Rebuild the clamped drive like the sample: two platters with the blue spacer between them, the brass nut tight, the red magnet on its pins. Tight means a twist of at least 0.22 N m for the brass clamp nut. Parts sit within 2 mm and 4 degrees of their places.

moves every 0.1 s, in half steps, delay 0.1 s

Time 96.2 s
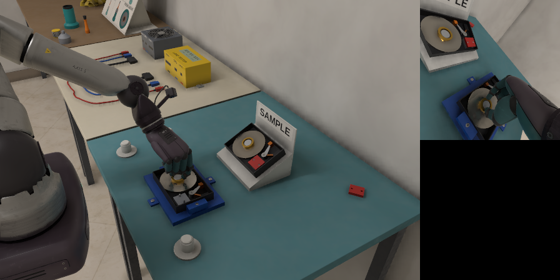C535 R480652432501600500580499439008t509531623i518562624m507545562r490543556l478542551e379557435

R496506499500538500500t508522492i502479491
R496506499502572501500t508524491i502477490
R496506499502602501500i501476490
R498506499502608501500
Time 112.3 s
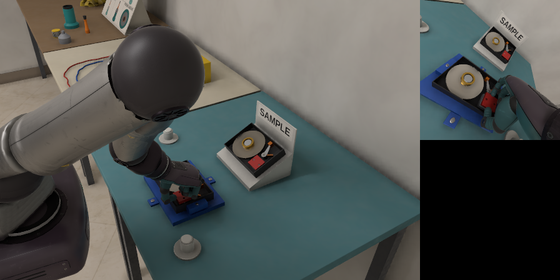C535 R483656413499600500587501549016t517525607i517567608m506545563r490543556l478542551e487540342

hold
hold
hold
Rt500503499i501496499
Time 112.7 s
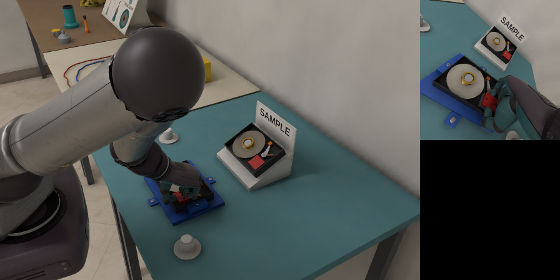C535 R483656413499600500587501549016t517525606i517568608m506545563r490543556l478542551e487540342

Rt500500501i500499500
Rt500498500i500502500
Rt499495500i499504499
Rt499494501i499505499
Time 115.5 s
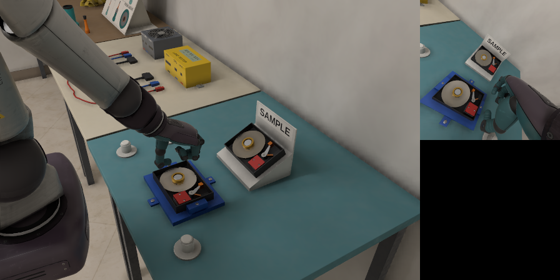C535 R483628413500600500587500549024t516520606i516574607m506543574r490540566l479539559e438507346

hold
hold
hold
hold
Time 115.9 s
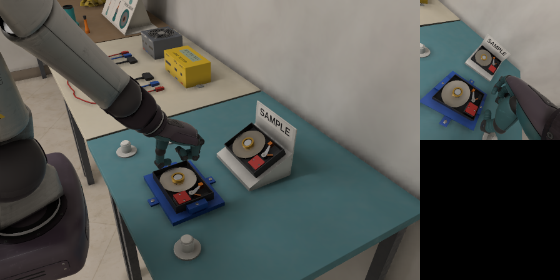C535 R483628413500600500587500549024t516520606i516574607m506543574r490540566l479539559e438507346

done
